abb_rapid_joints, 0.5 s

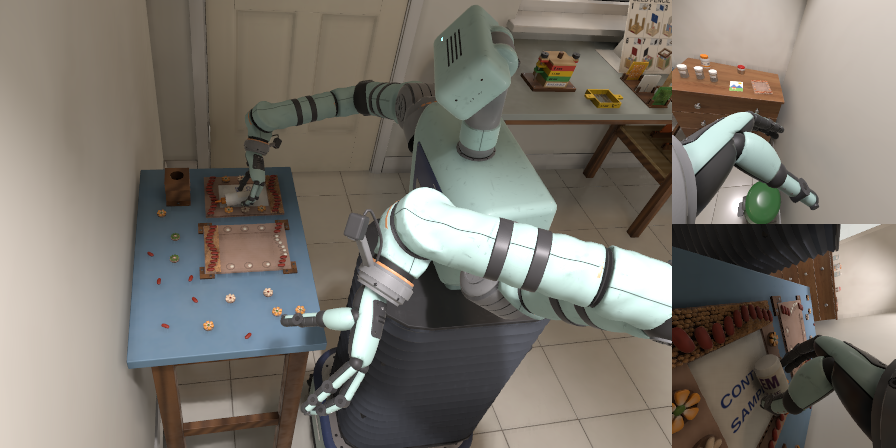R joints 9 62 -10 98 122 -73 -89, 433 -344 28, 47 10 -88, -21 98 0, 45, tips 13 11 104, 17 68 105, 3 68 106. L joints 40 139 -8 127 -116 88 -40, 424 412 479, 83 -2 -55, 16 -95 28, 81, tips 13 10 103, 18 -89 104, 3 -89 105. Torso joints 215. Base. Camera 512 722 1023, -22 -67 -71, -98 17 13
T_ROB_R: MoveAbsJ [9.1,61.7,-9.7,98.1,122.1,-73.0,-89.4], vmax, fine, tool0;
T_ROB_R: g_MoveTo 44.6;
T_ROB_R: Set_thumb [12.5,10.7,104.4];
T_ROB_R: Set_index [16.5,67.6,105.2];
T_ROB_R: Set_middle [3.3,68.2,105.5];
T_ROB_L: MoveAbsJ [40.2,138.6,-8.1,127.1,-116.4,88.2,-39.8], vmax, fine, tool0;
T_ROB_L: g_MoveTo 80.6;
T_ROB_L: Set_thumb [12.7,10.3,103.3];
T_ROB_L: Set_index [17.8,-89.0,104.3];
T_ROB_L: Set_middle [3.4,-89.5,105.3];
Set_torso [214.9];
Set_base [0.0,0.0,0.0];

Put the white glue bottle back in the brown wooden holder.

T_ROB_R: MoveAbsJ [9.2,61.5,-10.0,97.7,121.7,-73.1,-89.5], vmax, fine, tool0;
T_ROB_R: g_MoveTo 32.6;
T_ROB_R: Set_thumb [12.6,16.7,104.5];
T_ROB_R: Set_index [17.4,62.7,105.2];
T_ROB_R: Set_middle [3.4,59.8,105.6];
T_ROB_L: MoveAbsJ [39.8,138.6,-7.6,126.9,-116.3,88.3,-39.8], vmax, fine, tool0;
